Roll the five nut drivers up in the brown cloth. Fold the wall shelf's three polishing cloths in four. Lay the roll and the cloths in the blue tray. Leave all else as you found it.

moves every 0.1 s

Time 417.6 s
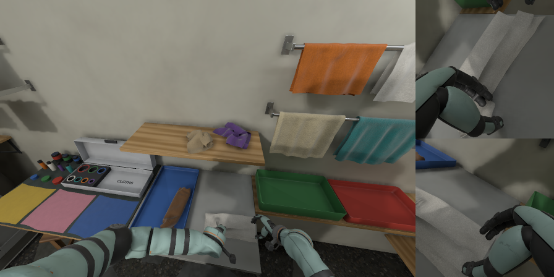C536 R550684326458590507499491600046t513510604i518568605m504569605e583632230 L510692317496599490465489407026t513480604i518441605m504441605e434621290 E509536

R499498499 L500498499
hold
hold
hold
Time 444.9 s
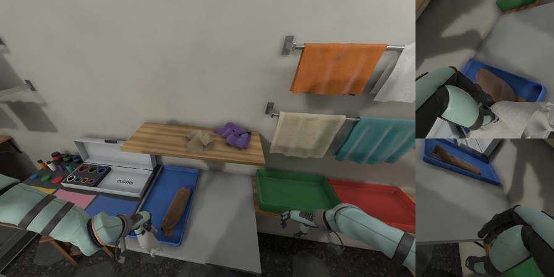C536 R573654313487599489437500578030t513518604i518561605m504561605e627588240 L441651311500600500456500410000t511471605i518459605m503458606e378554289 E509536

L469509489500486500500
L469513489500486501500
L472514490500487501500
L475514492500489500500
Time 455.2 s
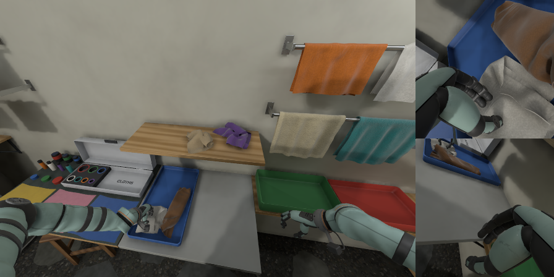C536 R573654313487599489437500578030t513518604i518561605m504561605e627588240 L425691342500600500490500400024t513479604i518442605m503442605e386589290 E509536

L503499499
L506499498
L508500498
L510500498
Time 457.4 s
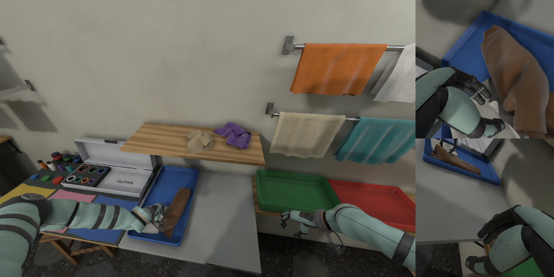C536 R573654313487599489437500578030t513518604i518561605m504561605e627588240 L440686341500600500490500400035t513484604i518437605m503437605e390590294 E509536

L501468497501504500500
L502467495500506500500
L504466493500508500500
L507466490500508500500
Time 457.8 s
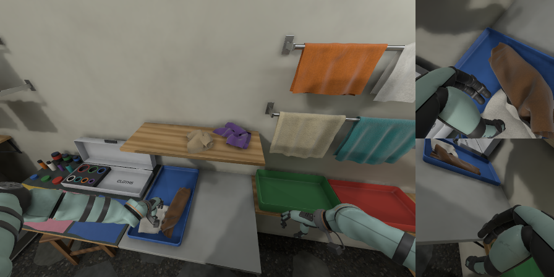C536 R573654313487599489437500578030t513518604i518561605m504561605e627588240 L441672339500600501482501402036t513485604i518436605m503437605e385579294 E509536

L510467488499508500500e494476501
L511468486499508500500e495476501
L512470485500508500500e495480499
L512474485500507500500
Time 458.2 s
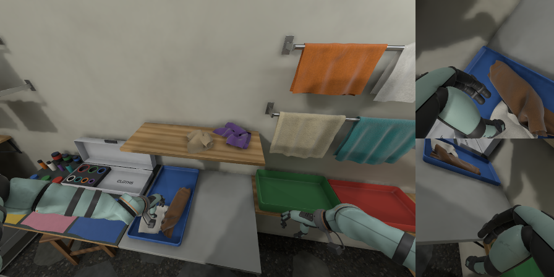C536 R573654313487599489437500578030t513518604i518561605m504561605e627588240 L446658333500600501470500405036t513485604i518436605m503436605e382569293 E509536

L510481487500505500500
L508486491500503500500
L504492495
hold
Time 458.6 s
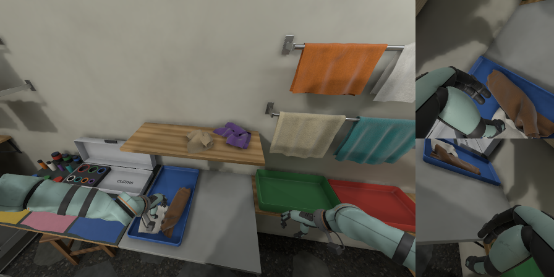C536 R573654313487599489437500578030t513518604i518561605m504561605e627588240 L449652330499600501465500406036t513485604i518436605m503436605e381566293 E509536

hold
hold
hold
R499491499 L500492499500503500500t500498500i500502500m500502500
R497483500 L502483499500505500500t500495500i500503500
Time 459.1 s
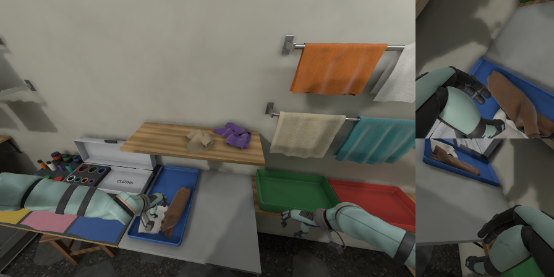C536 R572652313487599489437500578030t513518604i518561605m504561605e627587240 L449650329499600501463500407034t513484604i518437605m503437605e381565293 E509536

R495475501 L504475500500506499500t500498500i500502500
R493468501 L505470501500508500500t500494500i500503500m500502500
R491463503 L506465501499510500500t500501500i500499500m501500500
R489461506500499501500 L508463502499511499500i500499500m500499500e500471497
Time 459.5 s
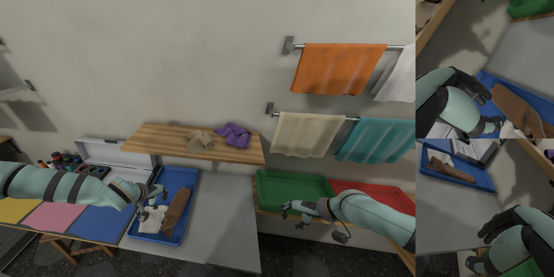C536 R569638314487599489437500577030t513518604i518561605m504561605e629580242 L452636330500600500451500413029t513481604i518439605m504439605e379555291 E509536

R488461507 L509463503500511499500m500499500e502470498
R487462508 L508465504500511500500e502474497
R486463509 L509467504500512500500
R486464509 L510466505500512500500
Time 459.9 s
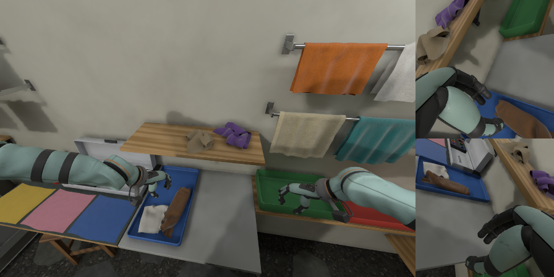C536 R563621318487599489436500577030t513518604i518561605m504561605e629573247 L456621332500600500436500423032t513483604i518438605m503438605e380544290 E509536

R485465510502500501500 L510466506499512500500
R483465511503500503500 L511466508499513500500
R482465512504500504500 L512467510500513500500
R480464514504500504500 L514467512500513500500
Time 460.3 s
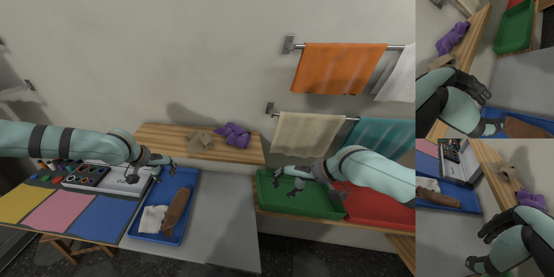C536 R556606324483598494436494577030t513518604i518561605m504561605e628569254 L461606337500600500422500437032t513483604i518438605m503438605e383535290 E509536

R479466517505500504500 L514470514500514500500
R478469519505500504500 L514474516500514500500
R477474520504500504500 L514480518500514500500
R478479522505500504500 L514486519500513499500
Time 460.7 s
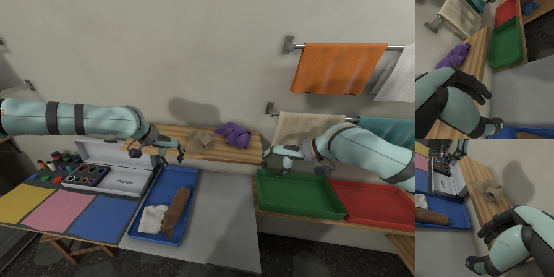C536 R545594333477597500437485576030t513518604i518561605m504561605e623567265 L468596345500600499411499455032t513483604i518438605m503438605e388532295 E509536

R479484524506500504500 L515493521500512499500
R480488525506500505500 L515498523501511500500
R482491528506500505500 L515499527501511500500e523510523
R483492531506500505500 L516499530500510500500
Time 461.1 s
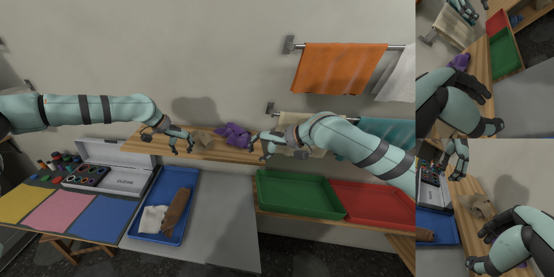C536 R538589344471596506438476575030t513518604i518561605m504561605e616570274 L474595355500600499405500470032t513483604i518438605m503438605e397536304 E509536

R484494531506500504500 L515499531500509500500
R486496529506501504500 L513499529501508499500
R489497523505501503500 L510499523501507499500
R492498515503500502500 L506498516501505500500
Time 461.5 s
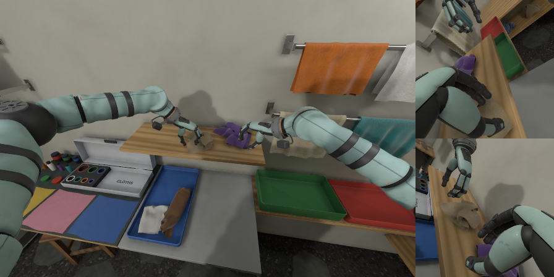C537 R531588357466593513440467573030t513518604i518561605m504561605e608573282 L480596367501600499402501482032t513483604i518438605m503438605e408542312 E509536

R496499507502500501500 L503498507
hold
hold
R500498498
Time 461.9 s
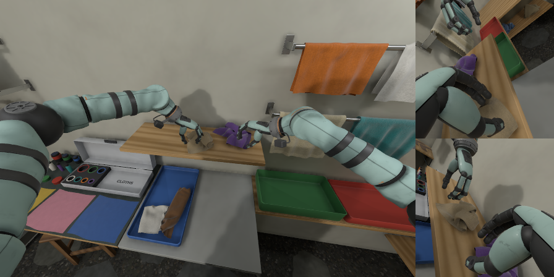C536 R530588360465593515440466572030t513518604i518561605m504561605e606574284 L481595370500600500401500484032t513483604i518438605m503438605e410543314 E509536

hold
hold
hold
hold
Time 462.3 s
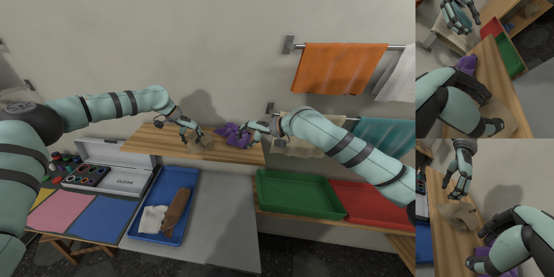C536 R530588360465593515440466572030t513518604i518561605m504561605e606574283 L481596370500600500401500484032t513483604i518438605m503438605e410543314 E509536

R501499498
hold
hold
R500498498
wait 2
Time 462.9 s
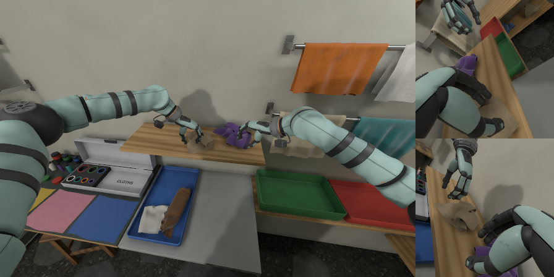C536 R530588360465593515440466572030t513518604i518561605m504561605e606574283 L481596370500600500401500484032t513483604i518438605m503438605e410543314 E509536

L501501500
L502503501500501500500
L504506501500502500500
L505509501500502500500
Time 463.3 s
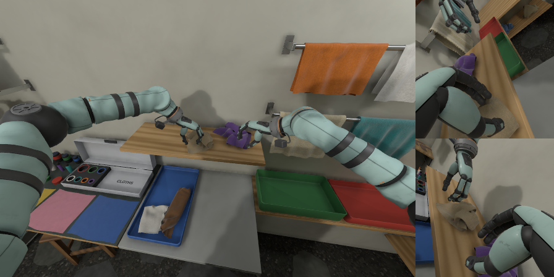C536 R530588360465593515440466572030t513518604i518561605m504561605e606574283 L481597371500600500401500485032t513483604i518438605m503438605e411545315 E509536

L504510501501502500500e507514506
L503511501501503500500
L502512500
L501512500500502500500
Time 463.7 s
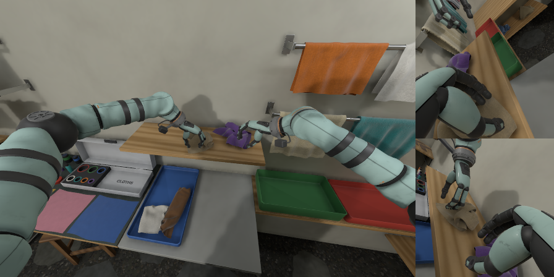C536 R530588360465593515440466572030t513518604i518561605m504561605e606574283 L483602372500600500401500489032t513483604i518438605m503438605e413550316 E509536

L501511499
L500510498
L499508498
L500504499
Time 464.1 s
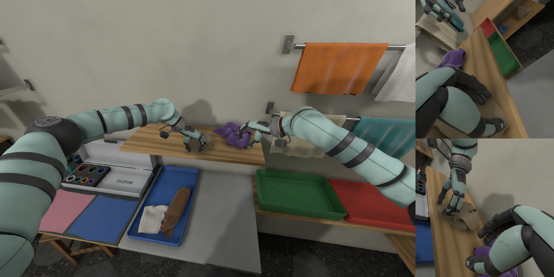C536 R530588360465593515440466572030t513518604i518561605m504561605e606574283 L483608372500600500400500491032t513483604i518438605m503438605e414553316 E509536

L500501499
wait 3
L500499499
L500500499
L500500498
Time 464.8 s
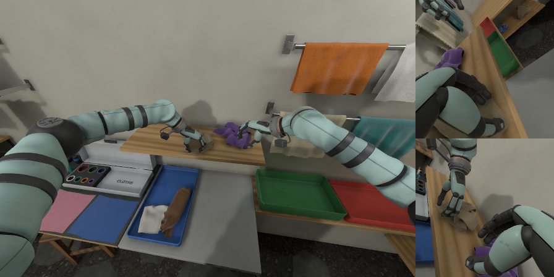C536 R530588360465593515440466572030t513518604i518561605m504561605e606574283 L483609372500600500400500491032t513483604i518438605m503438605e414554317 E509536

L500500498
hold
L500501499
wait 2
Lt500495500i500504500m500504500
hold
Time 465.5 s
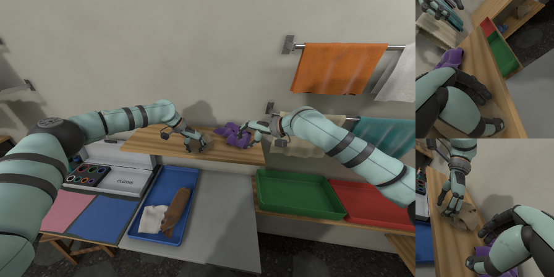C536 R530588360465593515440466572030t513518604i518561605m504561605e606574284 L483609372500600500400500490031t513483604i518439605m503439605e414554317 E509536

Li500504500m500504500
Lt500496500i500504500m500504500
Lt500496500i500504500m500504500
Lt500496500i500504500m500504500
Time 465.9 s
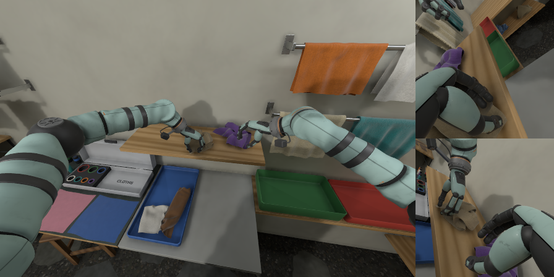C536 R530588360465593515440466572030t513518604i518561605m504561605e606574284 L483609372500600500400500490022t513479604i518444605m504444605e414554317 E509536

L500500498t500496500i500505500m500504500
Lt500496500i500505500m500504500
L500501499t500496500i500505500m500504500
Lt500495500i500505500m500504500
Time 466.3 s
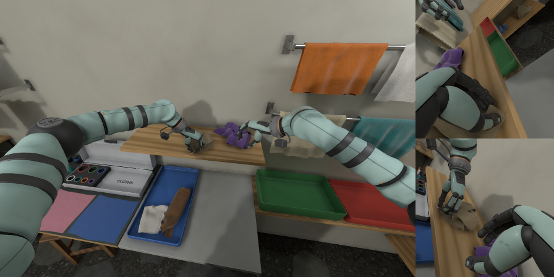C536 R530588360465593515440466572030t513518604i518561605m504561605e606574284 L483609372500600500400500490012t512475605i518451605m504450605e414554317 E509536

Lt500495500i500505500m500505500
L500500499t500495500i500505500m500505500
Lt500495500i500505500m500505500
L500501499t500495500i500506499m500505500
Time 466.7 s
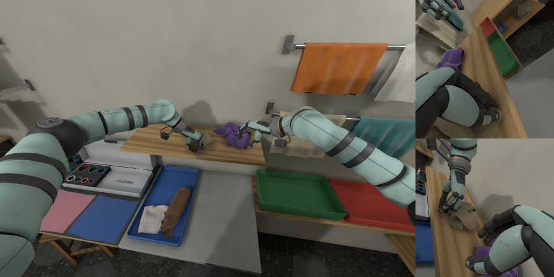C536 R530588360465593515440466572030t513518604i518561605m504561605e606574284 L483609372500600500400500490003t512470605i518455606m504455605e414554317 E509536

Lt500494500i500506499m500505500
Lm500505500
R500499499 Lt501496499i500503499m500501499
Lt502483494i499510496m500506497
L499501499t503472488i498517492m501510495
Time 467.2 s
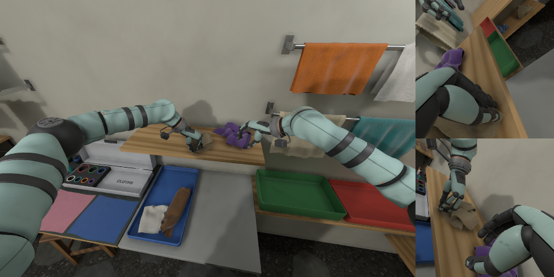C536 R530588360465592515440466572030t513518604i518561605m504561605e606574284 L483609372500600500400500490000t512470606i518458605m503457606e414554317 E509536

Lt504466483i497521489m501513494
Lm501512493
hold
hold
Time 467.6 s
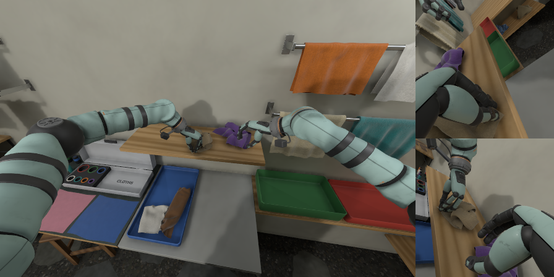C536 R530588360465592515440466572030t513518604i518561605m504561605e606574284 L483609372500600500400500491000t512469606i518458606m503458606e414554317 E509536

hold
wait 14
R503499493498501502500t500501500i500499500m500499500 L499500499
R506500486496501504500t500504500i500498500 L499498498
R510502479495502506500t500501500i500499500 L500494498499500501500
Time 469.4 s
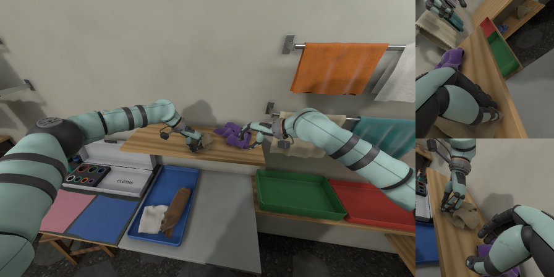C536 R532588357463592513442466574028t513519604i518560605m504560605e609575281 L483609372500600500400500491000t512469605i518458606m503458606e414554317 E509536

R513503472493502509500t500505500i500497500m500499500 L500491498498501501500
R514504468491502510500t500499500i500501500 L500489497498501500500
R515505467490503511500i500501500 L500488496498501500500
R513506468490503511500 L499488497498501500500
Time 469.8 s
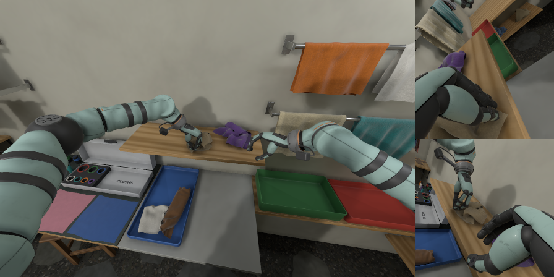C536 R537590344450586503450468580026t513520604i518559605m504559605e618577269 L483605371499600497400499492000t512469605i518458606m503458606e414552317 E509536

R511506471490502511500 L499489497498501500500
R508507476489502511500 L499490497498500500500
R505509480490503512500 L499489497498500500500e503502501
R502509484493502513500 L499489497498501500500e503505502
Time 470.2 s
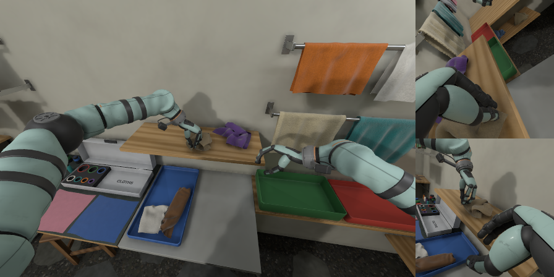C536 R541594333435576494459472587028t513519604i518560605m504559605e623580258 L483600370499600493400499492000t512469605i518458606m503458606e415551317 E509536

R500510487495501514500 L499490496498501500500
R499512489497501515500 L499491496498501500500
R498513489498501515500 L499489496498501500500
R497515489498501515500e494518491 L499490496497501501500e503503501
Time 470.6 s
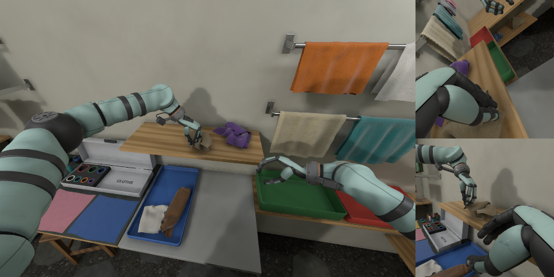C536 R540598328420559491467469589028t513519604i518560605m504559605e622591250 L483596369499600490400499494000t512469605i518458606m503458606e415550317 E509536

R497516490498501515500e485535481 L499490496e503506501
R497517491498502514500e477547479 L499491496498501500500e502503501
R496517490498502515500e477540480 L499491495498501500500e502500501
R495519491498501515500 L499492495498501500500
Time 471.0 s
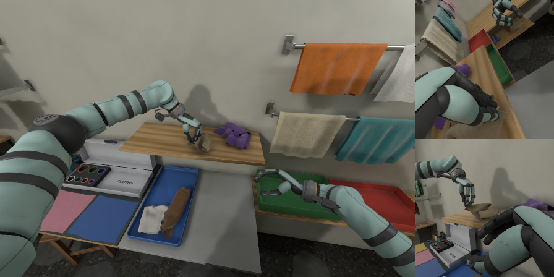C536 R539606324408539491477466591028t513519604i518560605m504559605e615607241 L482593368498599487400498496000t512469605i518458606m503458606e415552317 E509536

R495517492499501515500 L499491495498501500500
R495517493498501515500 L499491495498501500500
R494517494498501515500e485514493 L499491494498501500500e501501500
R494516495498502515500e470523488 L499491494498501500500e501503501
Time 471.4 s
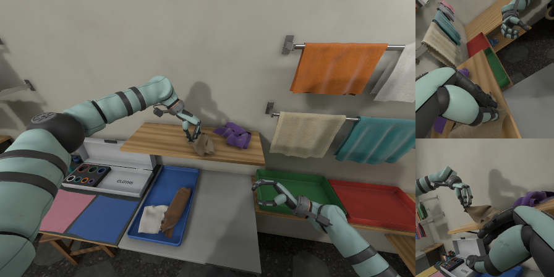C536 R536614321402516492487463592028t513519604i518560605m504559605e605619235 L482589366498599484400498497000t512469605i518458606m503458606e416551317 E509536

R496515496498502514500e459530486 L499492494498501500500e501502500
R495514496498501514500e462524490 L499492493498501500500
R494512496498501514500e465519493 L499491492498501500500
R495509498496501514500e468515495 L500491492498501500500
